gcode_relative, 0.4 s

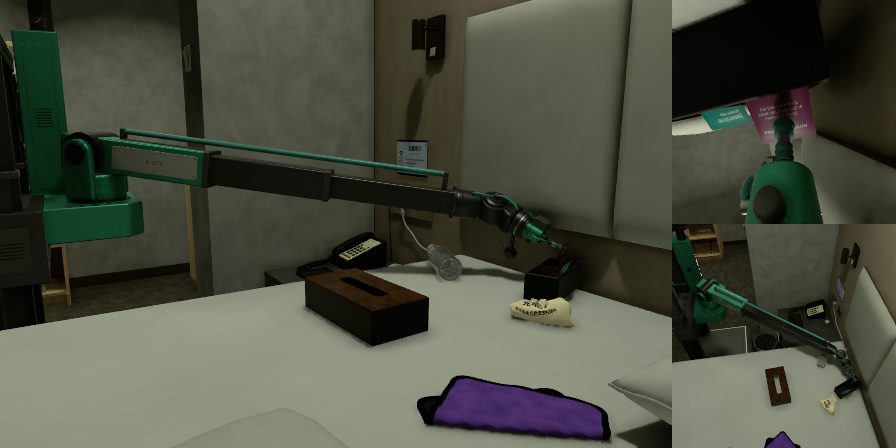R 983 -779 718, 34 -83 -43, 93 37 2, 0. Camera -47 -1568 1007, 47 87 -18, 88 -48 -1

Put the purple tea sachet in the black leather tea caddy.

G91 G1 X4.2 Y-8.9 Z-22.9 A7.6 B3.0 C0.4 S0.0
